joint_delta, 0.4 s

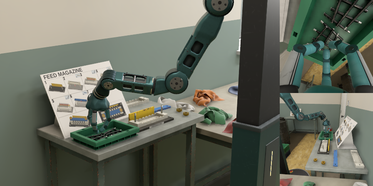R joints -37 20 78 -28 -66 -136, 492 244 57, 4 0 -100, -100 5 -4, 13, tips 0 -15 152, 13 7 152, -12 7 152. Torso joints 836. Base. Camera -785 1507 707, 61 -74 -27, -77 -64 0

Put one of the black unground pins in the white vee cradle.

R500500451488543527500i500500500m500500500 B500500500
